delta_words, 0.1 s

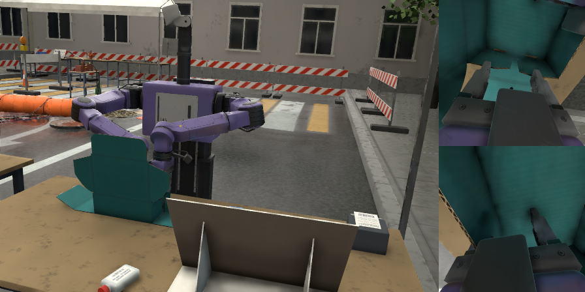R -284 594 1378, -1 100 -3, -26 -3 -97, 65. L -175 515 1289, 0 100 -2, 25 2 97, 75. Base. Camera 1388, 1 25 97, 100 -6 0

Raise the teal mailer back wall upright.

R left 1 down 13 near 2 tipaway 2 open 1 L right 2 down 12 away 10 tipaway 1 open 1 B500500500
